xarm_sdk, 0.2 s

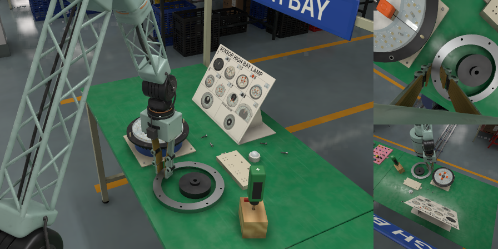R 411 -480 31, 0 0 -100, -87 -49 0, 29. Camera -592 -102 913, 76 -36 -54, -43 -90 -1
arm.set_servo_cartesian([410.8, -479.9, 30.7, -180.0, 0.0, -60.8])
arm.set_gripper_position(141)

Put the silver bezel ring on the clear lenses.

arm.set_servo_cartesian([410.8, -479.9, 40.7, -180.0, -0.1, -60.7])
arm.set_gripper_position(0)
